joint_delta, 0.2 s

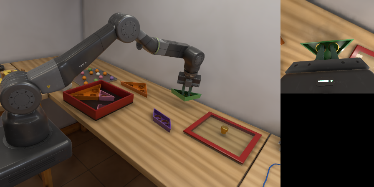R joints 16 67 33 9 72 133, 780 -235 81, 18 11 -98, 48 -88 -1, 20. Torso joints 485. Base. Camera -121 -704 538, 67 59 -44, 69 -72 9

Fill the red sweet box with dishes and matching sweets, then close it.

R490444565514508402498 B500500500
